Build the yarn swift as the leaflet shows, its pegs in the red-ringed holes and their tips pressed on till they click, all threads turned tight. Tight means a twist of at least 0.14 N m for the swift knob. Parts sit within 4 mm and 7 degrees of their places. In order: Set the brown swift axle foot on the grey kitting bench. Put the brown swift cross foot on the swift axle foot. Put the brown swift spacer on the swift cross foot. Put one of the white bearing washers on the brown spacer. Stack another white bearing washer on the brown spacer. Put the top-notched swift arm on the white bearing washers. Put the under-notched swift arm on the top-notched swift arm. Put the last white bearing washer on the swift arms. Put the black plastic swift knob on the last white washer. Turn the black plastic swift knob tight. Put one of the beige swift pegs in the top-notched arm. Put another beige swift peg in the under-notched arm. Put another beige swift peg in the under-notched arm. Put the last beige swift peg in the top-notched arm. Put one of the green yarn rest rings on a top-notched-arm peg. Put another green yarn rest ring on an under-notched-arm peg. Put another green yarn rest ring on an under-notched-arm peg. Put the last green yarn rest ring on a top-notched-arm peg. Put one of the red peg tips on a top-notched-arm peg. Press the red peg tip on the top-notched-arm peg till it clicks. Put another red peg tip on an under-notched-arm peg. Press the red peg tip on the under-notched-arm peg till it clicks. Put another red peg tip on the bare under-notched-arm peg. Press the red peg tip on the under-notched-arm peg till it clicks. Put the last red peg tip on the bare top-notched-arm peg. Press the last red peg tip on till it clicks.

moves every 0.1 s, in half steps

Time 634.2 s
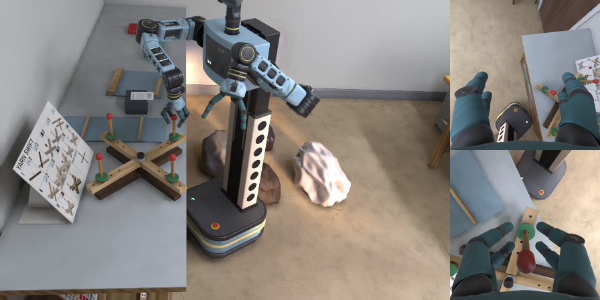C538 R465753626504599511593500462035t519475631i519526631m481526631r481474631e428683687 L514689536480588457402484513112t519566631i519434631m481434631r481566631e584688573

R503386505t500494500i500506500m500506500r500494500
R511378514t500485500i500514500m500514500r500485500
R525382527r500486500
R549404551m500510500
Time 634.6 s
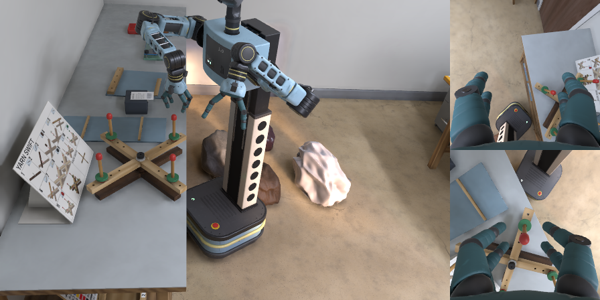C538 R468734629504599511593500462059t519461631i519537632m481537631r481463631e428674689 L514689536480588457402484513112t519566631i519434631m481434631r481566631e584688573

R570430571
R581452585
R583466586
R566488570
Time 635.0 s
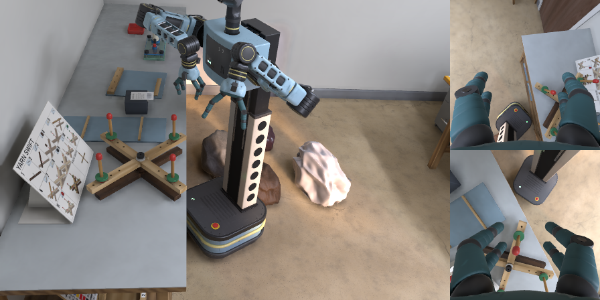C538 R480726641504599511593501462063t519460631i519539631m481540631r481460631e428668693 L514689536479588457402484513112t519566631i519434631m481434631r481566631e584688573

R547508550
R527514530
hold
hold
